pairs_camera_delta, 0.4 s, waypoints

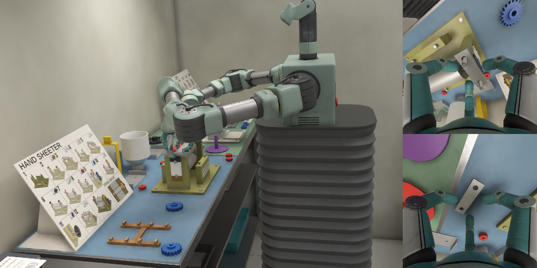R -38 87 2027, 7 96 28, -33 29 -90, 49, tips 0 -33 133, 28 16 133, -28 16 133. L -88 73 1654, 8 96 28, -25 30 -92, 46, tips 0 33 133, 25 -16 132, -25 -16 132. Base. Camera 669, -7 -96 -28

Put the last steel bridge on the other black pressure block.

R: position x=+0 y=+3 z=+1 grip=-1 thumb thumb_x=+0 thumb_y=+0 thumb_z=-1 index index_x=+0 index_y=+0 index_z=+0 middle middle_x=+0 middle_y=+0 middle_z=+0 | L: grip=+3 thumb thumb_x=+0 thumb_y=+0 thumb_z=+0 index index_x=+3 index_y=+0 index_z=+1 middle middle_x=-3 middle_y=+0 middle_z=+1 | base forward=+0 left=+0 turn_left=+0.0
